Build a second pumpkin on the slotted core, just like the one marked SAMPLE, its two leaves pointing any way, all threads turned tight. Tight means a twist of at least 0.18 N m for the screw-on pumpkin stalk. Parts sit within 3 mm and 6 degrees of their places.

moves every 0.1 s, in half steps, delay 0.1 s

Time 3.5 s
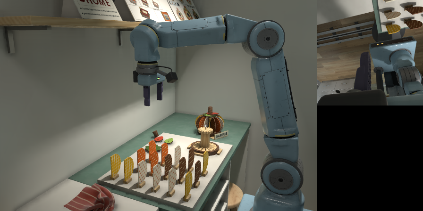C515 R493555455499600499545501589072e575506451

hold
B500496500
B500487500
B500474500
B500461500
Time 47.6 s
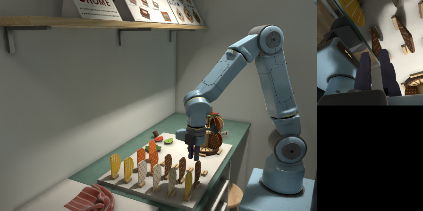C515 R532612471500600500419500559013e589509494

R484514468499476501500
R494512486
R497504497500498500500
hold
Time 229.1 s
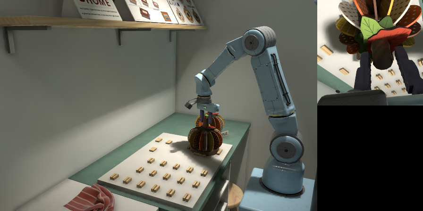C515 R553606566500600500582500443034e595509513

R494500486500394500500
R498500484500394500500
R503500486500394500500
R504500487500396500500
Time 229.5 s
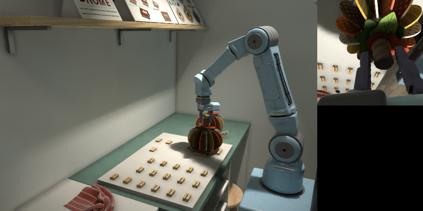C515 R552606563500600500598500520034e598508514

R507500487500396500500
R510500487499394499500
R513500490499396499500
R514500494500400500500
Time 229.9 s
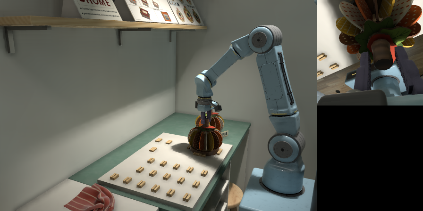C515 R554606560500600500555500584034e601507514

R514500497500402500500
R513500498500400500500
R513500501499402501500
R513500504499402501500
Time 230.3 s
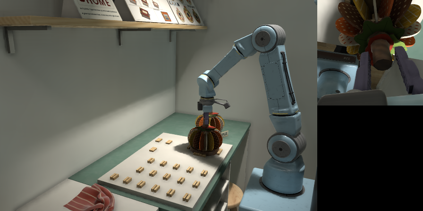C515 R557606560500600500483500598034e604507514

R511500505500414500500
R507500504500436500500
R506500503500464500500
R501500501500484500500
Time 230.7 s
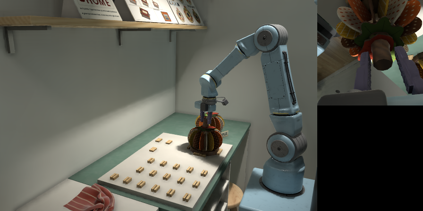C515 R559606561500600500433500574034e605506514

R500500500
hold
hold
R497500503
R496500507500502500479
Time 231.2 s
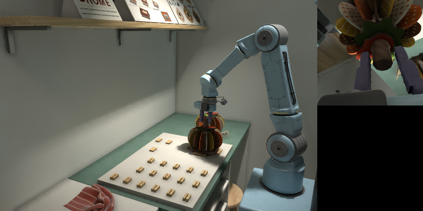C515 R559606561500600500430500572034e605507515

hold
R499500501
hold
R500498500500502500500
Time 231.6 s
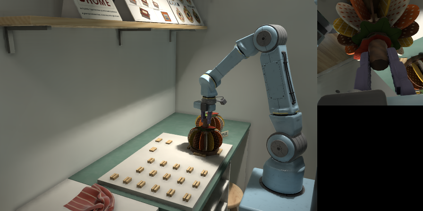C515 R558606562500600500431500572023e605507515

R499500499500514500500
R496500499500532500500
R494500497500562500500
R490500496500588500500
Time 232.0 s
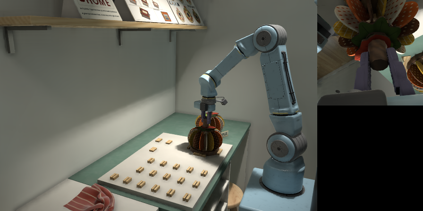C515 R558606561500600500444500583023e604507515

R489500497500598500500
R489500500500600500500
R490500502501600499500
R489500503501600499500
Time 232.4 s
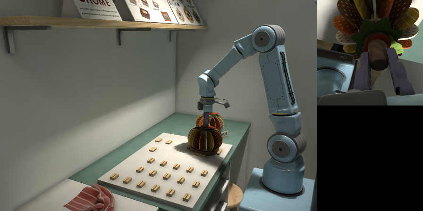C515 R556606561500600500514500599023e602507514

R489500506500604500500
R490500507500604500500
R492500509501606499500
R495502511501606499500
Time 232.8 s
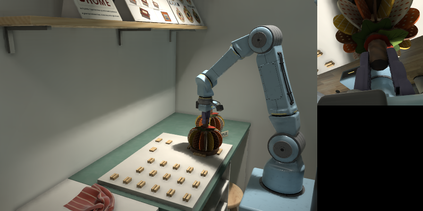C515 R554606562500600499580501561023e599508514

R497502511503604500500
R499500513501604499500
R500500511501606499500
R503500511501606499500
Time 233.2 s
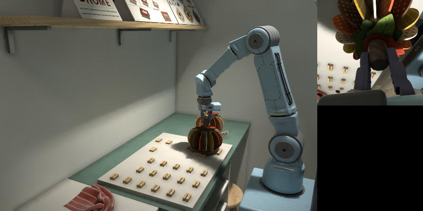C515 R553606564500600499599500486023e596508513

R506502511501604501500
R507500510500606500500
R507500507501606499500
R509500505501604499500
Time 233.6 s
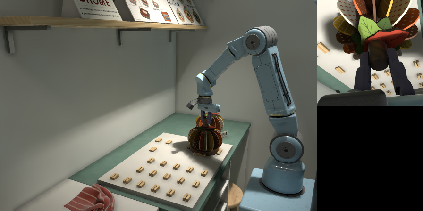C515 R554607566500600500559500419023e594509512

R511500503500604500500
R511500503500606500500
R511500500501604499500
R511500497501604499500
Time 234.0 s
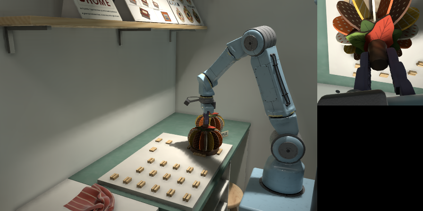C515 R557607567499600500484500401023e592509510

R510500496500606500500
R508500494500604500500
R506500494501584499500
R504500496500556500500
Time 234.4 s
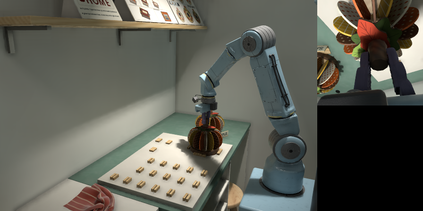C515 R559607566499600500420500440023e590509506

R503500497500530500500
hold
hold
R500500500500498500511
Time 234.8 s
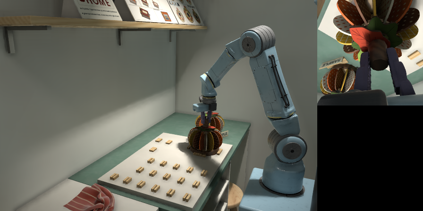C515 R559607565499600500410499457023e590509506

hold
hold
hold
hold
